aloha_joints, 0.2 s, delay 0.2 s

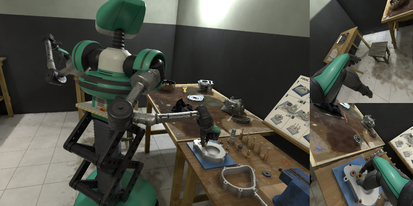R joints -58 -2 72 132 85 -61 -38, 107 -503 49, 1 2 -100, 97 -23 1, 6, tips 15 32 124, 16 61 125, 6 45 63, -10 43 56, -22 42 51. L joints -9 52 82 90 69 -108 -40, 242 677 227, 0 0 -100, -100 0 0, 96, tips 15 12 123, 21 -106 124, 4 -106 125, -13 -107 122, -28 -104 102. Torso joints 200. Base. Camera -710 -660 581, 81 44 -39, 50 -86 6
[-0.157, 0.905, 1.423, 1.572, 1.204, -1.885, -0.695, 1.00, 0.015, 0.012, 0.123, 0.021, -0.106, 0.124, 0.004, -0.106, 0.125, -0.013, -0.107, 0.122, -0.028, -0.104, 0.102, -1.016, -0.028, 1.257, 2.310, 1.478, -1.069, -0.662, 0.06, 0.015, 0.032, 0.124, 0.016, 0.061, 0.125, 0.006, 0.045, 0.063, -0.010, 0.043, 0.056, -0.022, 0.042, 0.051, 0.200, 0.000, 0.000, 0.000]

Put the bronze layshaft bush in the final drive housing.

[-0.157, 0.905, 1.423, 1.572, 1.204, -1.885, -0.695, 1.00, 0.015, 0.012, 0.123, 0.021, -0.106, 0.124, 0.004, -0.106, 0.125, -0.013, -0.107, 0.122, -0.028, -0.104, 0.102, -1.016, -0.028, 1.257, 2.310, 1.478, -1.069, -0.662, 0.07, 0.015, 0.031, 0.125, 0.016, 0.062, 0.125, 0.006, 0.045, 0.063, -0.010, 0.043, 0.056, -0.022, 0.042, 0.051, 0.200, 0.000, 0.000, 0.000]
